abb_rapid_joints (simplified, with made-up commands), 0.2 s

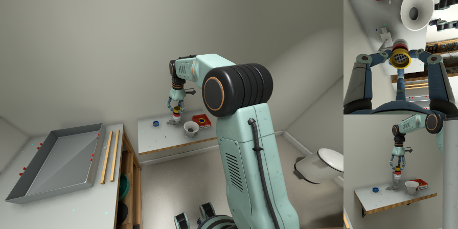R joints 0 27 73 0 71 -137, 556 -5 196, -1 0 -100, -72 69 0, 41, tips 0 -29 146, 24 14 146, -24 14 146. Torso joints 225. Camera 54 186 658, 69 -22 -69, -30 -95 0
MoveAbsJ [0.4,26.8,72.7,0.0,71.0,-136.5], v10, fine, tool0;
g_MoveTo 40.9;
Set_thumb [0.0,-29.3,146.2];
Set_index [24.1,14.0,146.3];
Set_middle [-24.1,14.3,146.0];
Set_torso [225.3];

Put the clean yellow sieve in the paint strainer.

MoveAbsJ [0.4,27.1,73.1,0.0,70.3,-136.5], v30, fine, tool0;
g_MoveTo 25.9;
Set_thumb [0.0,-15.9,141.7];
Set_index [7.8,2.5,139.2];
Set_middle [-9.2,5.6,139.8];
